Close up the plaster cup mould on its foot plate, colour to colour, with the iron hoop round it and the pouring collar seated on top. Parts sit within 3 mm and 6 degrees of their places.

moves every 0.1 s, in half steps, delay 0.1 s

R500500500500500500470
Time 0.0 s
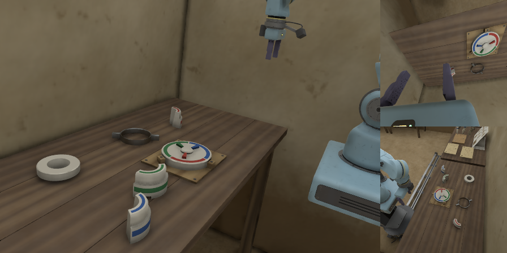C522 R570536514500600501449501414072e632452470

R489510507500498500500
R475524517500492500500
R456538528500474500500
R442550538500452500500
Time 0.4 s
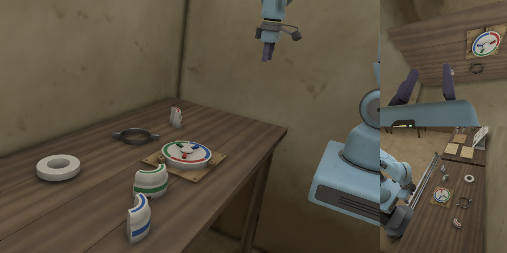C522 R565540517500600501457501410042e627454476

R433558543500434500500
R433558543501422502500
R437556542501418502500
R437558544500418500500
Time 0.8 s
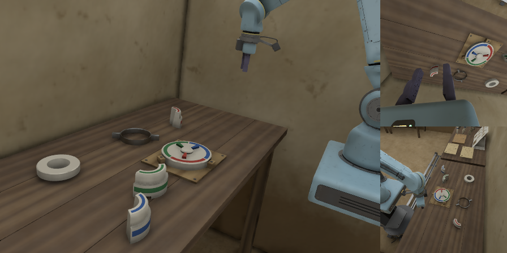C522 R551553526500600500511500401042e613462492

R435558544500416500500
R437556542501418502500
R435556542499418502500
R433558545501416502500
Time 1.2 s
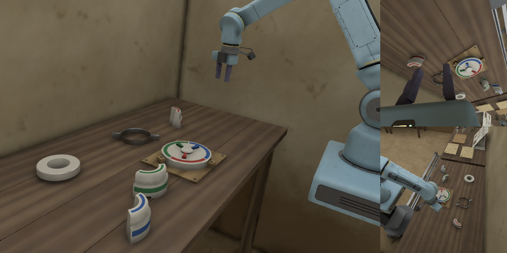C522 R537565535500600500567500426042e602474507

R435558544501416502500
R437556542501418502500
R435558544501416502500
R435558542501416502500
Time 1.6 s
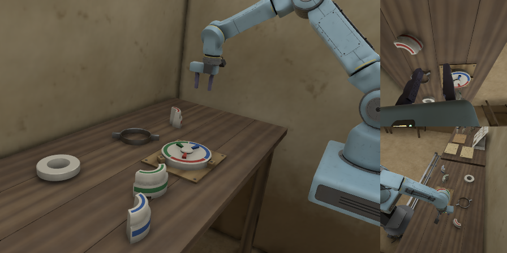C522 R522578545500600500598500480042e591492519

R434556540501422502500
R435556542500426500500
R438554541500442500500
R447548535501466502500
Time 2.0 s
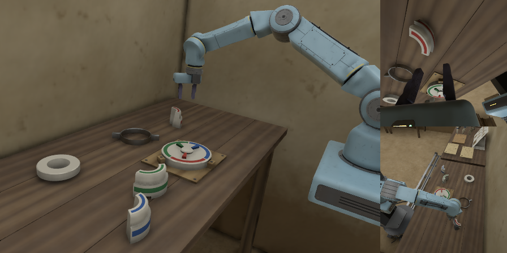C522 R508591554501600500594500533042e579513525

R460536527501484502500
R472524520
R482514511
hold
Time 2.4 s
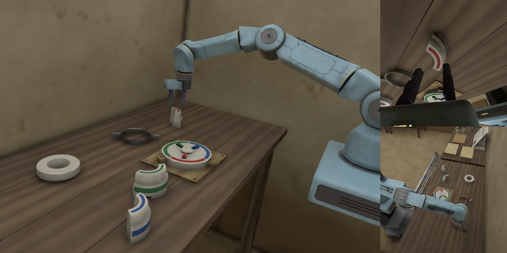C522 R501596558500600500592500540042e573525524

hold
hold
R502514501
R505532503
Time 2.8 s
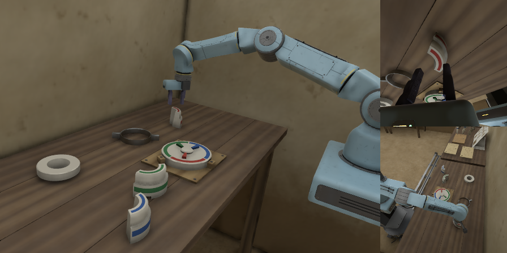C522 R501598558500600500592500540042e573525524

R505544503500502500500
R502542501
R500536500
R500526500
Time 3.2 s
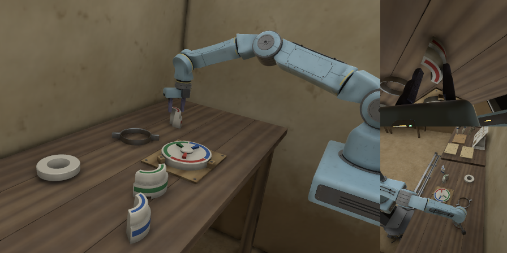C522 R502607558500600500592500539042e572530526

R500512500
hold
hold
R500500500500500500460
R500500500500500500460
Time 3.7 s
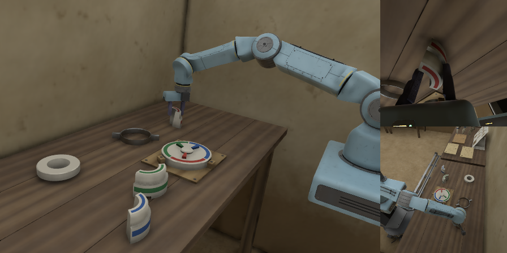C522 R502608558500600500592500539042e572531526

R500500500500500500460
R500500500500500500465
hold
hold
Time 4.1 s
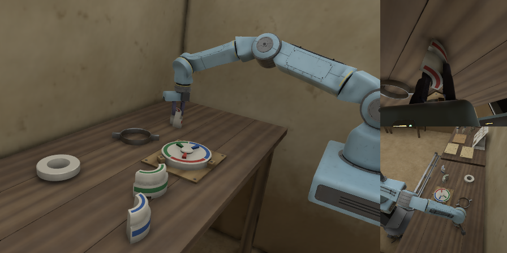C522 R502608558500600500592500539024e572531526

hold
hold
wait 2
R499476498
R502450491500504500500
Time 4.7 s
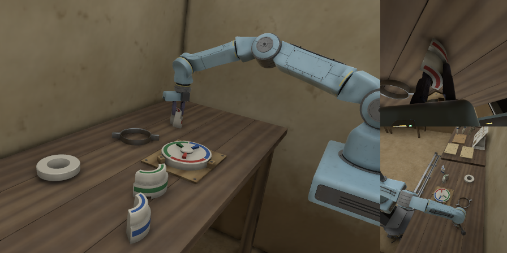C522 R502608558500600500592500539023e572530525

R504430462500518500500
R507430432500536500500
R507446409500554500500e507404455
R511470400499566498500e495412435
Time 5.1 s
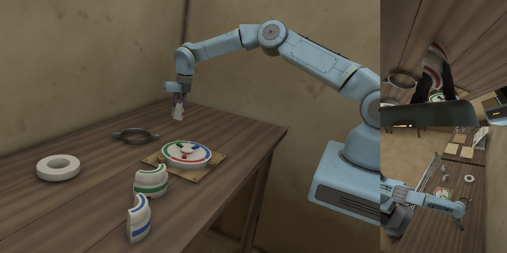C522 R503594548499600500598501520023e575512520

R510488396499570498500
R510492396500570500500
R511496394500574500500
R511496392499574498500
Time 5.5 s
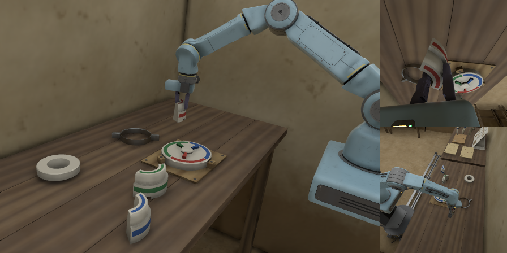C522 R505592528500600500597500475023e574500509

R510498390499574498500
R512498389499574498500
R512496389499574498500
R511496392502574499500
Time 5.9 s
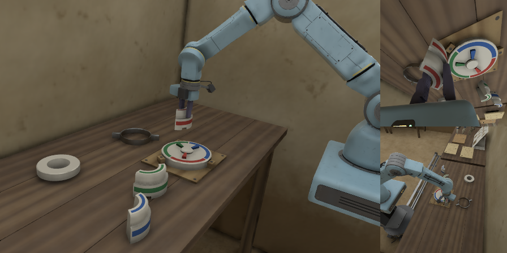C522 R508591501500600500563500422023e572489489

R509498392502572499500
R509500394499564498500
R510502406499546498500
R509504417500528500500
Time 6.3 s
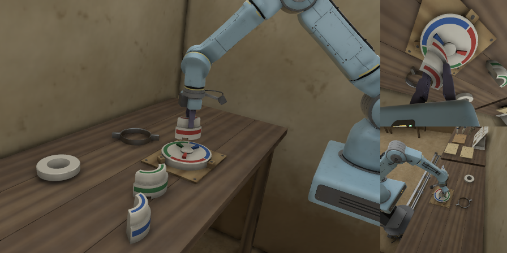C522 R510591477500600500517500402023e570485471

R504508445500512500500
R502514468
R501510487
hold
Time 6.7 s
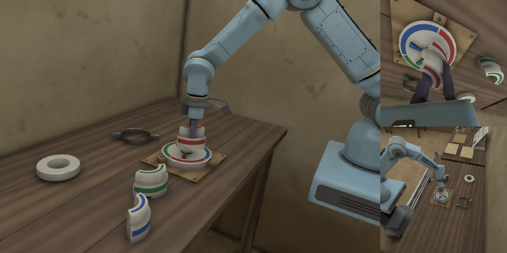C522 R511593467500600500509500400023e569485466

hold
hold
hold
R493502498501502502500
R488504495503502503500
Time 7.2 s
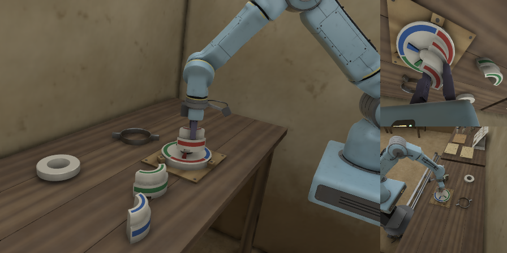C522 R511593466500600500509500400023e569485466

R491504496
R498504501
R501508504
R501512504
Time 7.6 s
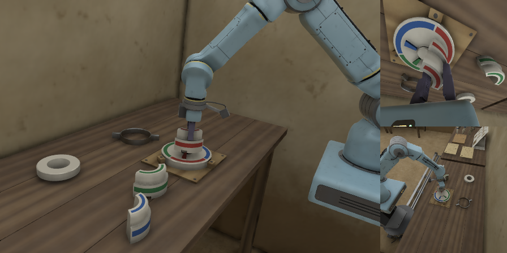C522 R510595466499600501508501400023e568486465

R501514502
R501512502
R502512499
R500512500
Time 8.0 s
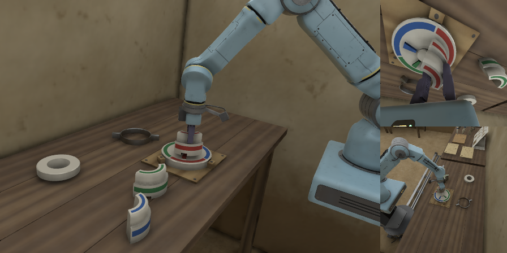C522 R510598467499600501508501400023e567488466

R500512500
R500510500
R500506500
R500502500
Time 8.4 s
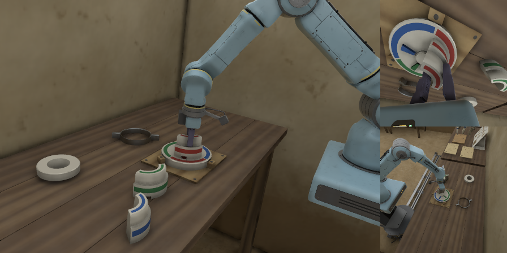C522 R510600467499600501508501400023e566489466

hold
hold
R500502500500500500511
hold
hold
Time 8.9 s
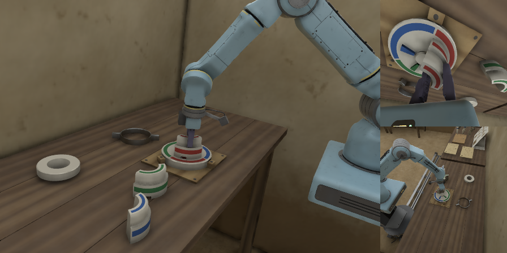C522 R510600466499600501508501400033e566489465

hold
hold
hold
R499476498
R497456490500498500500
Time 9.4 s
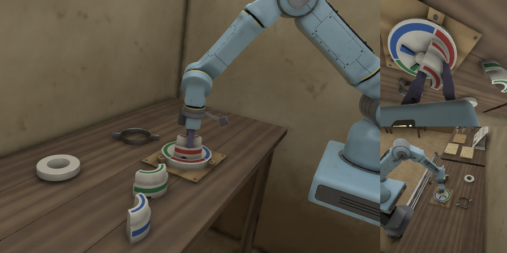C522 R510599466499600501508501400034e567488465

R485454460500486500500
R469468430499472498508
R456488406499456498500
R452506399498446501500
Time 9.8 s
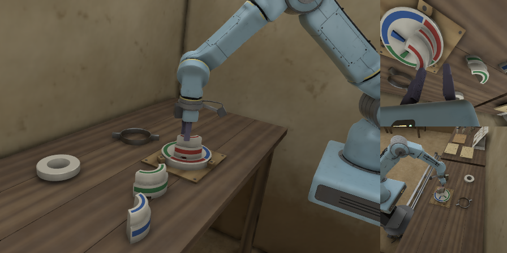C522 R504591453499600501528501404042e566488460

R453516401498444501500
R456518404499448498500
R463516415499460498500
R469514432500474500500
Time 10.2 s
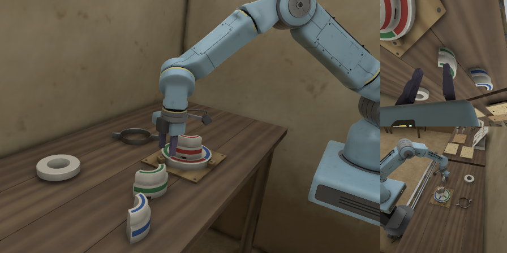C522 R495595432501600500561500421042e559498452

R478510454501488502500
R486508471
R494502485498500501500
hold
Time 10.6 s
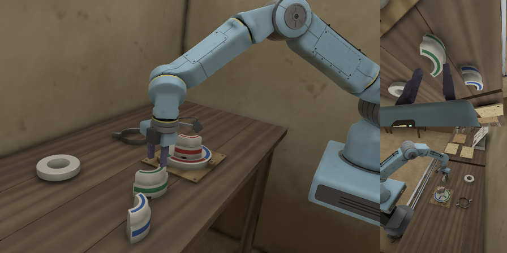C522 R491597425500600500566500425042e557503447

R500500500500500500500
hold
R500502500
R497506503
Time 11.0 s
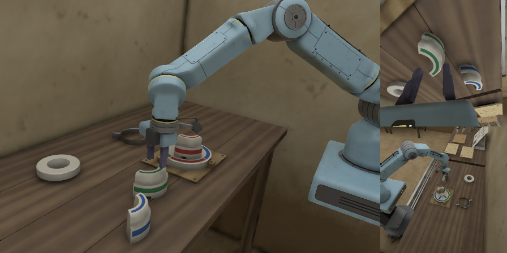C522 R491597425500600500566500425042e557503447

R493512504500502500500
R492522502
R496530501
R498538501
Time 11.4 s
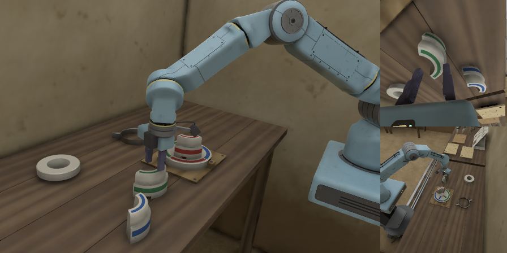C522 R490600425500600500565500424042e556505447

R500538500
R500532500
R500522500
R500508500
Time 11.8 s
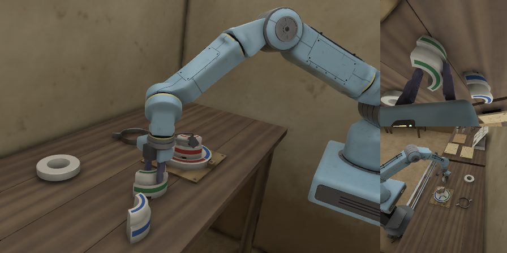C522 R490608425500600500565500424042e553510447

hold
hold
R500500500500500500460
R500500500500500500460
R500500500500500500460
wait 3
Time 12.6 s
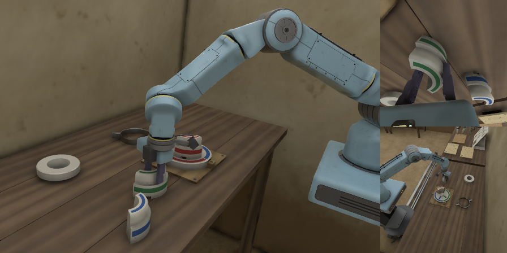C522 R490608425500600500565500424042e553510447

R500500500500500500460
hold
hold
hold
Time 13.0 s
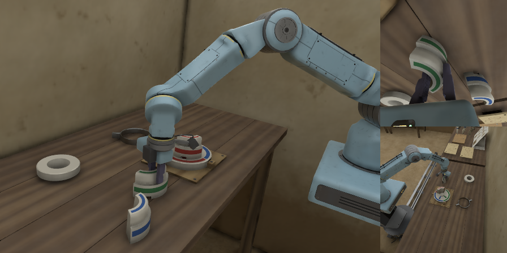C522 R490608425500600500565500424024e553510447

hold
hold
R500476500
R500450500500504500500
R499420502500524500500
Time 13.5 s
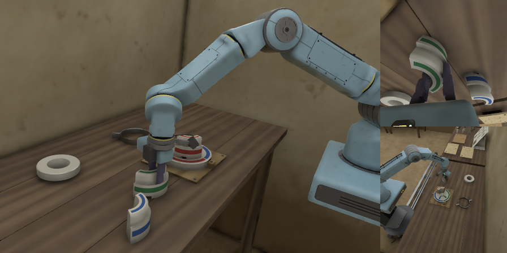C522 R490605425500600500565500424023e555507447

R499404504500544500500
R500404516500564500500
R500418531500578500500
R499442552499582498500
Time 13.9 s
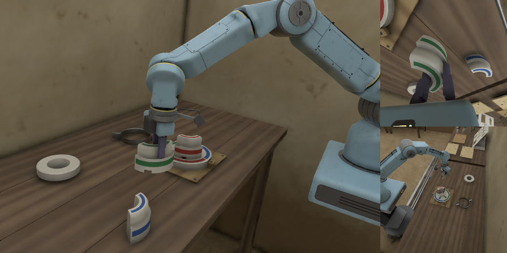C522 R490586428500600500531500405023e561496446

R500460570499584498500
R499474583502584499500
R500482585502584499500
R500484585500584500500
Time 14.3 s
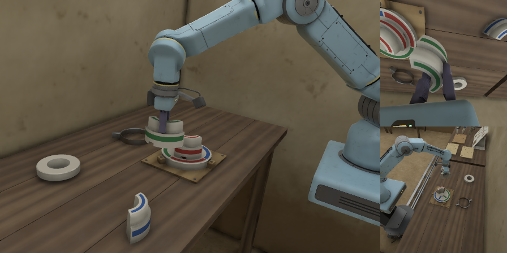C522 R490578443500600500469500405023e564492450

R501484589500584500500
R500484587499584498500
R500486585501584498500
R500488587502584499500
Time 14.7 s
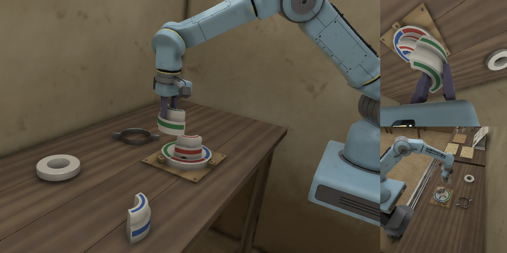C522 R490574462500600500418500443023e564491454

R500488587500584500500
R502496586500584500500
R505512581500582500500
R510538568500574500500
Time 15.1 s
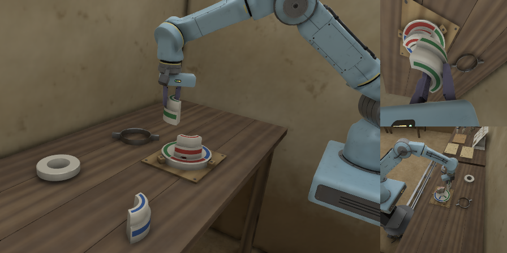C522 R490573481500600500400500504023e563493459

R514560554499562498500
R516572529499540498500
R514566507502518499500
R511550495
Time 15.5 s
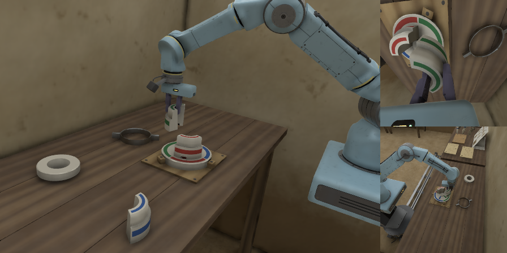C522 R493587491500600500409500542023e559499460

R506532492500500500500
R503514495
hold
hold
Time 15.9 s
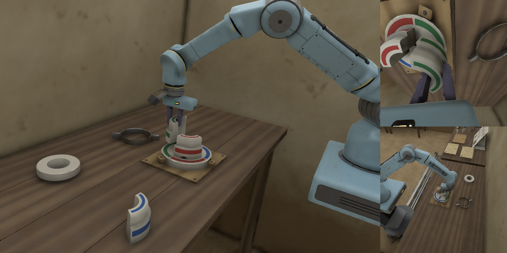C522 R494593489500600500410500543023e558500460

hold
R506502492
R510506485
R513508480
